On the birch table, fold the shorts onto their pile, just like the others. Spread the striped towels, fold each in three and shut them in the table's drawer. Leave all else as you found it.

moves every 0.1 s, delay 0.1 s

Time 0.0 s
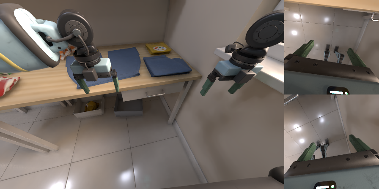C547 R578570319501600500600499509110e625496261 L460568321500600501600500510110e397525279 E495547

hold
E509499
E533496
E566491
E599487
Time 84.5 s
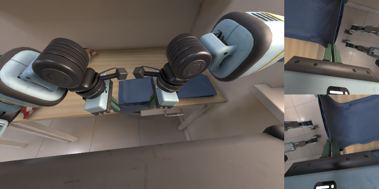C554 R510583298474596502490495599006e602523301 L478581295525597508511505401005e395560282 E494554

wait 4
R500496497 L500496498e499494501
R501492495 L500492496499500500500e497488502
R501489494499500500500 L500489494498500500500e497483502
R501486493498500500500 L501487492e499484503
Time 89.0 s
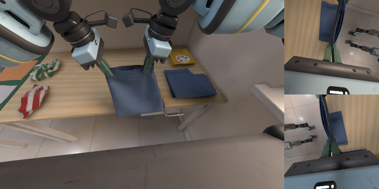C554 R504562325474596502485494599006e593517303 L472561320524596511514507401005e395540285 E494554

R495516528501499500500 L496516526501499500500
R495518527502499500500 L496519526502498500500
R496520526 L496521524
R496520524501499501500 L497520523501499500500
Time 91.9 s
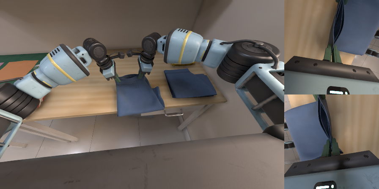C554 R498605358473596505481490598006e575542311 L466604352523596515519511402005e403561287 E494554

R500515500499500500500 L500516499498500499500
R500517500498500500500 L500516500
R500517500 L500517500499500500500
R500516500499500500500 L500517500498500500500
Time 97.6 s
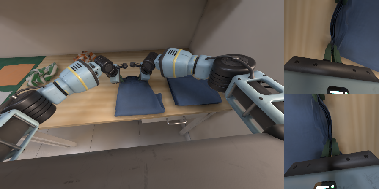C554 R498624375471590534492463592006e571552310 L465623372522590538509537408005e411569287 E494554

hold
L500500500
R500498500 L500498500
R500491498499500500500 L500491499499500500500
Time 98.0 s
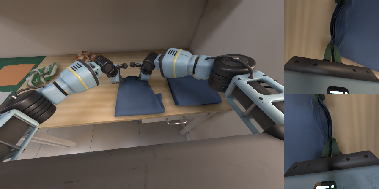C554 R498624375471590533492463592006e571552310 L465623372522590538509537408005e411569287 E494554

R501483497498500500500 L500483497498500500500
R501474494497499500500 L500474494497500500500
R501468491496499499500 L501468491496500500500
R501466489496500499500 L501466488496500500500
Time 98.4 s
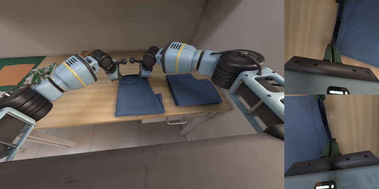C554 R498615373471591530491466594006e573548310 L465614370522591535509534406005e410566288 E494554

R501467487496500499500e507478500 L501466487496500499500
R502468486496499499500 L501468486496500499500
R502470485496499500500 L501469484496500499500
R502471483496499500500 L502471483495500500500
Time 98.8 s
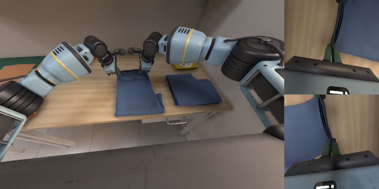C554 R499599366471593523490473596006e577538310 L466598363523593529510527404005e405559288 E494554

R502471481495500499500 L502471482495500500500e495485501
R502472479495500499500 L502471479496500500500e492484499
R502473476495499499500 L501473475495499499500
R503473473495499500500 L502473472495499499500
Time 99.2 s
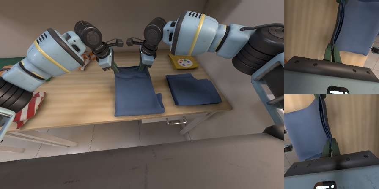C554 R499588358472594518490479597006e580533309 L467586355523594524511522403005e403554288 E494554

R504474471495499500500e512482495 L503474471495500500500
R504476469495499499500 L504475469495500500500
R503478468496499499500 L503478468495500500500
R503481468496500499500 L502481468495500499500
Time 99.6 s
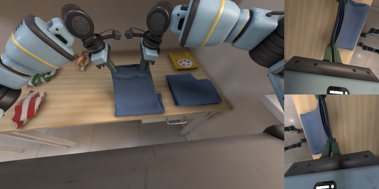C554 R501577345473596511488486598006e585526307 L468575342524596517512515402005e399550287 E494554

R504483469495500499500 L503483469495499499500
R504485468495499500500 L504485468495499500500
R504485467496499500500e510489494 L504485466496500500500e494492497
R505486467497499499500e509488494 L504486465496500500500e492492496
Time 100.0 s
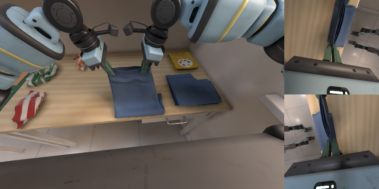C554 R503568329473596504488492599006e591520304 L470567325524596511513508401005e396546285 E494554

R504488466497499499500e507491495 L503487465496500499500
R504490467496499499500e507492495 L503489467496499499500
R504491469496500500500 L504491469496499500500
R504494472497500500500 L504494472496500500500
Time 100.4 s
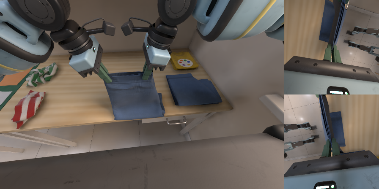C554 R504564316474597500487497599006e594517303 L471562312525596507514503401005e394544283 E494554

R503498476497499499500 L503497475
R502505479 L502505478498500500500
R502511483 L501511483
R502513491500500500500 L501513491500500500500
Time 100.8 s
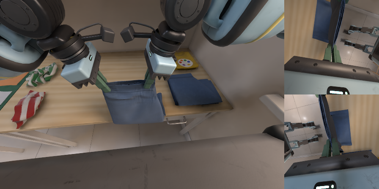C554 R505564306475597497486500599006e596516302 L473563301525597504514501401005e393544283 E494554

R500514498 L500514498
R499514504501499500500e501503501 L499515503501500500500
R498515508502499500500 L498515508501499500500
R498515512 L498515512501499500500
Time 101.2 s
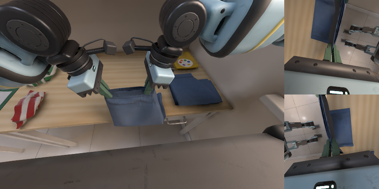C554 R505570306474597498485498599006e596518302 L473569301525597506514502401005e391548281 E494554

R497516517501500501500 L497516516502499500500
R496517523502500501500 L497517521
R496517526502499500500 L496517525501500500500
R496514525 L496515524501500500500
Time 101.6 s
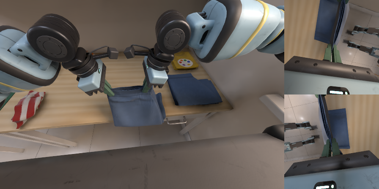C554 R504578314474596500485496599006e595522304 L471576309525596508515504401005e390552280 E494554

R497510521501500500500 L497511520
R499506512 L499506512501499500500
hold
R500499500
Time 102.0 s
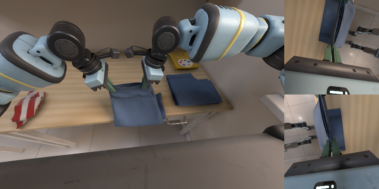C554 R503582321474597501485495599006e593526305 L470581316525596509516505401005e391554280 E494554

hold
hold
hold
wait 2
R499504505 L499504505
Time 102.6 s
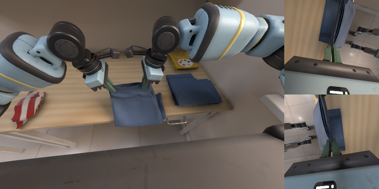C554 R503582321474597501485495599006e593526305 L470581316525596509516505401005e391554280 E494554

R498508511e496503502 L498508511
R498513515e495505502 L498513515e502502501
R497515518e494507503 L498516518
R497517519 L498516519
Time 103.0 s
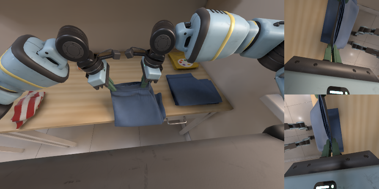C554 R502586326474597501485495599006e591528306 L469585321525596509516505401005e392555281 E494554

R498518519 L498518518
R498517518 L498518517
R497518516 L498519516
R498518515500500500500 L498519515499500500500
